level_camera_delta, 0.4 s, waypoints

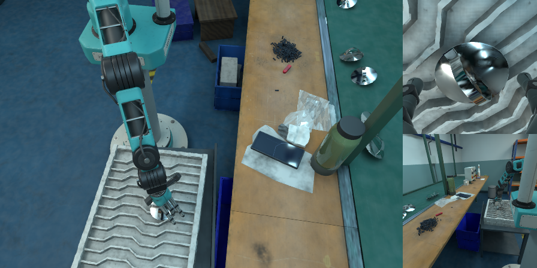R -137 1013 370, 3 100 -1, 71 -3 -71, 97, tips 0 -56 122, 19 86 109, 0 55 123, -19 83 111. Camera 1585, 0 83 55, 100 0 0

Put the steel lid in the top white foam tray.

R496440513479500494509t500493500i500500501m500508500r500503497
